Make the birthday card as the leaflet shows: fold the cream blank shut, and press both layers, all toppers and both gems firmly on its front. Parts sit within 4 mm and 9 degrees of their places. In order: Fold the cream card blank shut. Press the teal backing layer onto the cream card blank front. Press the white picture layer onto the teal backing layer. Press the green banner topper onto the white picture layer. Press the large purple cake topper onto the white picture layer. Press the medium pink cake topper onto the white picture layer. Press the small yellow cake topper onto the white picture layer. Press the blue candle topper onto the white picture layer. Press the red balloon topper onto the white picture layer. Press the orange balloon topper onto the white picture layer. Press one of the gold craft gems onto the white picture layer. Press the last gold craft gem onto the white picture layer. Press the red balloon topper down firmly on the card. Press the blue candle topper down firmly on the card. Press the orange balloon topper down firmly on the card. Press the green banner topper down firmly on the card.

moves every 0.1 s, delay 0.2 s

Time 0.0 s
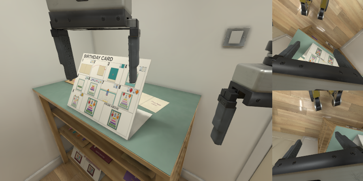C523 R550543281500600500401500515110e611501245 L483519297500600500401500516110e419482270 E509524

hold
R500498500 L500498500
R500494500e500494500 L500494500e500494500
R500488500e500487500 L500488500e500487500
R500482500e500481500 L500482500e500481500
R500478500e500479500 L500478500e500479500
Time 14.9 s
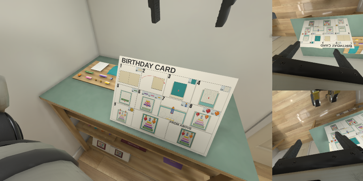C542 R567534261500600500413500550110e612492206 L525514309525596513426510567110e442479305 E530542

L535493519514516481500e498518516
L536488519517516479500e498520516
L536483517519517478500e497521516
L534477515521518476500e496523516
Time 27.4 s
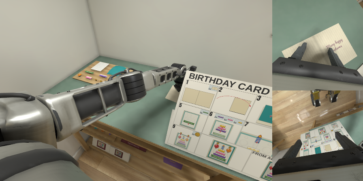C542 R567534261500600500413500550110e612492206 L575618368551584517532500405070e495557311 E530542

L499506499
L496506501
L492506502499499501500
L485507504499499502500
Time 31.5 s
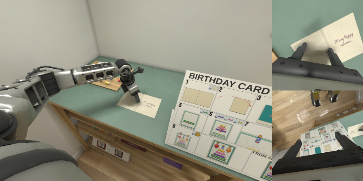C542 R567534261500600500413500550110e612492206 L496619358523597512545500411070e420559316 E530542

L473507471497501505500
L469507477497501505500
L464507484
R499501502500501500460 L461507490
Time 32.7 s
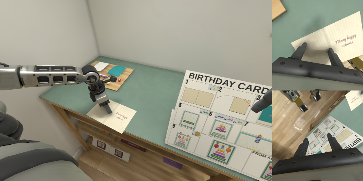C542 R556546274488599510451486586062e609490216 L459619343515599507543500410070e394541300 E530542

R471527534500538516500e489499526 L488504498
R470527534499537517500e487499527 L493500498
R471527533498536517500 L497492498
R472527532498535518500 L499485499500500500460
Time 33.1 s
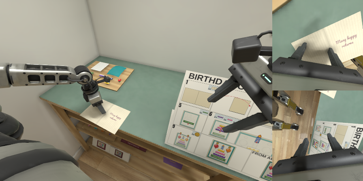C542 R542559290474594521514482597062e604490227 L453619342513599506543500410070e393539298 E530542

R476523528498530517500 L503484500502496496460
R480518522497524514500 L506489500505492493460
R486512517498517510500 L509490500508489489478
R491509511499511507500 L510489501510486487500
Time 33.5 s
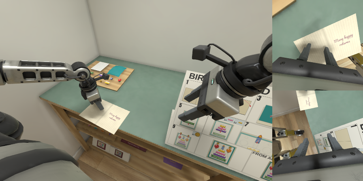C542 R532568300465589530554493584062e597491238 L454614342516598509547500412028e391535295 E530542

R496505505499506504500 L510488502511485486500
L510488502511485486500
R499500501 L509489502509488488500
L507490501507490490500
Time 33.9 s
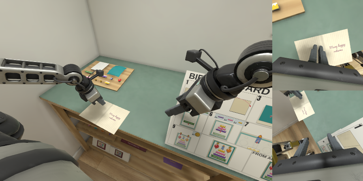C542 R529571304462587533566501575062e595491241 L458609343530591528564503423007e388527289 E530542

L505493501505492492500
L504496500504495494500
L502498501
hold
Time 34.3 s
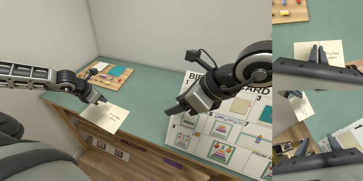C542 R529571304462587533566500575062e595491241 L461605343538582542575500433007e387525287 E530542

hold
hold
B499500504
B495500517
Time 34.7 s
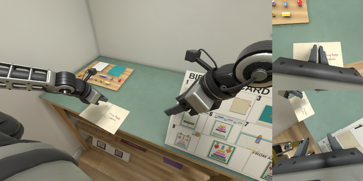C542 R529571304462587533566500575062e595491241 L461605343538582543575500434007e387525287 E530542

B490500534
L498500499500499500500 B486499550
B483499561
R499500500 L499500499 B481499566
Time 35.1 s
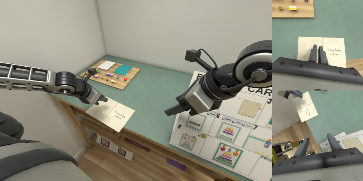C542 R529571304462587533566500575062e595491241 L461605343538582543575500434007e387525287 E530542

B481499565
B483499558
B487499546
B491500531
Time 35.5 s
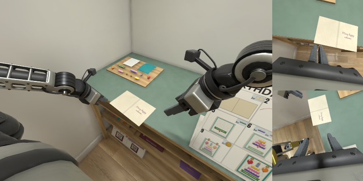C542 R528571305462587533566500575062e596491240 L461605343538582543575500434007e389524289 E530542

R502500500 L501500501
R502500500 L502500501
L502500501
hold
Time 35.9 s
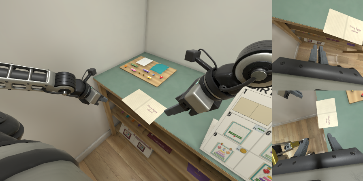C542 R529571304462587533566500575062e595491241 L461605343538582543575500434007e387525287 E530542

hold
hold
hold
R500508506 L507504499
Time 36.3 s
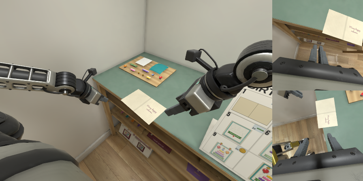C542 R529571304462587533566500575062e595491241 L461605343538582543575500434007e387525287 E530542

R499518514500501500500 L514509498
R499529523500502500500 L522515497
R499536528500503500500 L527518496
R499540531500503500500 L527517496
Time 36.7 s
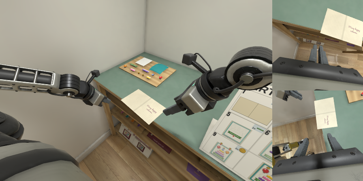C542 R528578310463587533567500574062e593495247 L467609342538582543575500434007e389530291 E530542

R499542534500503500500 L523515496
R500543535501503500500 L517511497
R499543534501503500500 L512508498
R499537529 L506504499
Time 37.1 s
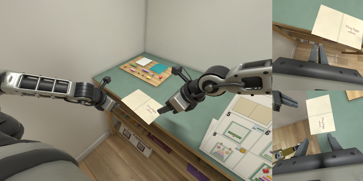C542 R528596324464587535570501571062e587509259 L477615341538582543575500434007e393540298 E530542

R499530524500502499500
R500521517
R500514511501502500500
R500507506
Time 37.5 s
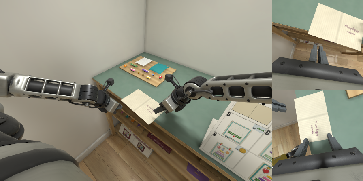C542 R527609334466587535572500569062e582523265 L478616341538582543575500434007e394542299 E530542

hold
hold
hold
R500506500
R499512500
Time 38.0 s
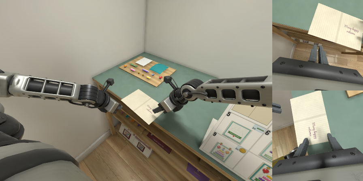C542 R527611336466587537573500568062e581525266 L478616341538582543575500434007e394542299 E530542

R499515500
R499513500500499500500
R499512500
R500511500
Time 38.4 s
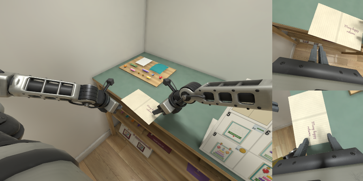C542 R527617336465587536573500569062e581529267 L478616341538582543575500434007e394542299 E530542

R500507499
hold
hold
R500506499 L502509502500501500500
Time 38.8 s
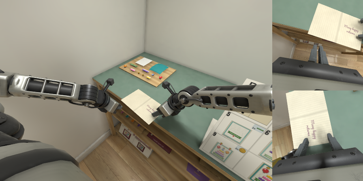C542 R527619336465586537572500569062e580531267 L478616341538582543575500434007e394542299 E530542

R501507500 L504517504
R502507502499498499500 L505521505
R504507504499496499500 L504520506
R506507506499494499500 L504517506
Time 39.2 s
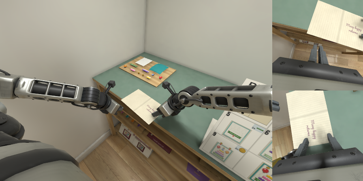C542 R527619337464586536571500570062e581532267 L480623343538582543575500434007e396546301 E530542

R507507507500494499500 L504514504
R506507504500496499500 L502508502
hold
hold
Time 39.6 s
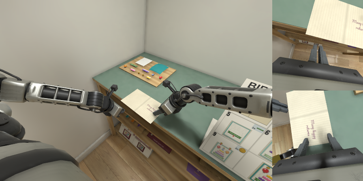C542 R528619338462586534566500575062e582536266 L481628344538582543575500433007e398550302 E530542

L500500501
hold
L501500502
L501500503
hold
L500501501
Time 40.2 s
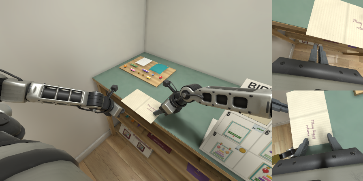C542 R528619338462586533566500575062e582537266 L481627344538582543575500434007e399550302 E530542

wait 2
L509500510500501500500
L517498519500502500500
L515491515
L507483504
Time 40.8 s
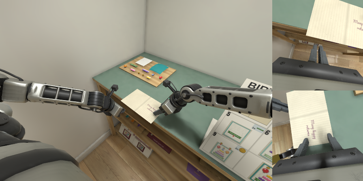C542 R528619339462586534566500575062e582537266 L483627347539582543574500433007e401552304 E530542

L505476496
L509474492
L515476488
L518481485
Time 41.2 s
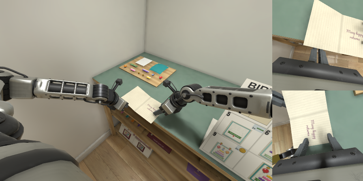C542 R528619339462586534566500575062e582537266 L487619348539582542574500432007e401550304 E530542

L520488483e509503508
L521492485499500500500e513506510
L522488496494500503500
L522484507488500506500
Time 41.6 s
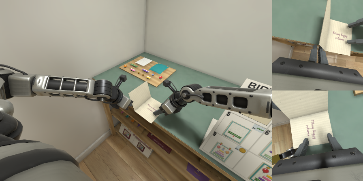C542 R528619339462586534566500575062e582537266 L494612341539582542574500432007e404551307 E530542

L522490511484501507500
L520501509483501506500
L515511506484502505500
L510516503485502505500
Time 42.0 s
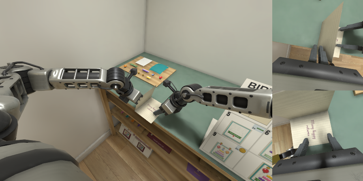C542 R528619339462586534566500575062e582536266 L504608344531592524573492432007e416554316 E530542

L505518501486502506500
L502518500488501507500
L502515499491501507500
R502506499 L502511499493502507500
